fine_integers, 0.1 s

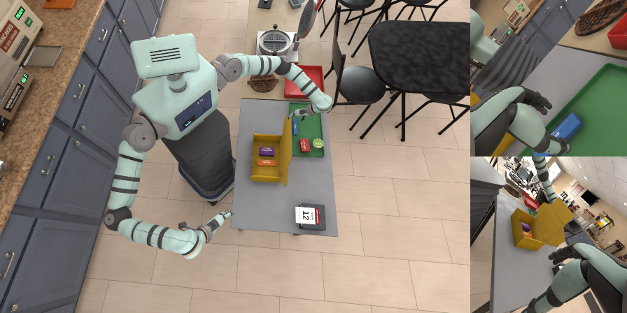R 474 -224 239, 2 18 -98, 9 98 18, 81, tips 13 -10 103, 18 89 104, 3 90 105. L 343 485 53, 0 0 -100, 76 65 0, 55, tips 13 -5 105, 18 -73 106, 3 -72 106. Base. Camera 600 -229 1171, -29 25 -93, 70 71 -3
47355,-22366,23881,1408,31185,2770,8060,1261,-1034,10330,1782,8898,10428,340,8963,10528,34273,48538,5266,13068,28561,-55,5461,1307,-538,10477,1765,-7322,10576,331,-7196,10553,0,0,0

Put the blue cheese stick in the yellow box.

47364,-22364,23882,1411,31197,2765,8060,1258,-1031,10331,1785,8896,10429,337,8961,10529,34287,48617,4501,13065,28571,-22,3770,1300,-1461,10474,1765,-6322,10576,331,-6696,10553,19,11,2
